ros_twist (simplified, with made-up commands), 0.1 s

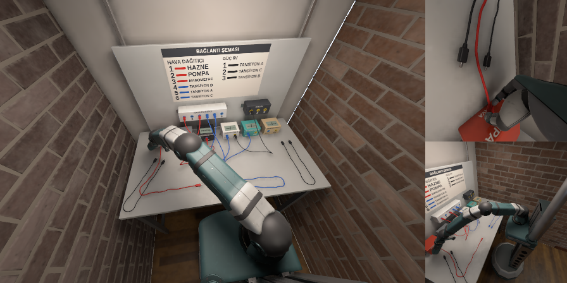R 663 452 46, 65 -23 -72, -12 91 -40, 11, tips 16 28 123, 15 64 126, 6 44 63. Base. Head -7 50. Camera 16 164 811, 64 -8 -77, -12 -99 0

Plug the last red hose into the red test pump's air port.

twist: {linear: {x: 0.000, y: 0.000, z: 0.000}, angular: {x: 0.00, y: 0.00, z: 0.00}}
gripper: {position: 0.044}
thumb: {thumb_x: -0.002, thumb_y: 0.025, thumb_z: 0.000}
index: {index_x: 0.000, index_y: 0.000, index_z: 0.000}
middle: {middle_x: 0.000, middle_y: 0.025, middle_z: 0.015}
cmd_vel: {linear: {x: 0.000, y: 0.000}, angular: {z: 0.00}}
head: {pan: 0.00, tilt: 0.00}
